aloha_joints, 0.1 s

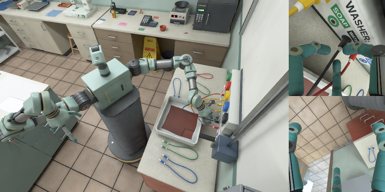R joints 165 69 -109 123 -108 160 117, 218 -344 440, 0 0 -100, 57 82 0, 142, tips 0 -82 147, 71 41 147, -71 41 147. L joints 97 56 -120 97 56 -61 -77, 639 428 105, 66 25 -71, 68 22 70, 28, tips 0 21 133, 18 -11 132, -21 -13 132. Torso joints 433. Base. Camera 768 -232 1132, -50 35 -79, 65 76 -8
[1.689, 0.980, -2.094, 1.691, 0.985, -1.070, -1.348, 0.20, 0.000, 0.021, 0.133, 0.018, -0.011, 0.132, -0.021, -0.013, 0.132, 2.882, 1.202, -1.898, 2.143, -1.884, 2.799, 2.042, 1.00, 0.000, -0.082, 0.147, 0.071, 0.041, 0.147, -0.071, 0.041, 0.147, 0.433, 0.000, 0.000, 0.000]

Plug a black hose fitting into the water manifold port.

[1.692, 0.980, -2.094, 1.693, 0.986, -1.071, -1.350, 0.20, 0.000, 0.021, 0.134, 0.018, -0.011, 0.132, -0.020, -0.014, 0.134, 2.882, 1.202, -1.898, 2.143, -1.885, 2.799, 2.042, 1.00, 0.000, -0.082, 0.147, 0.071, 0.041, 0.147, -0.071, 0.041, 0.147, 0.433, 0.000, 0.000, 0.000]
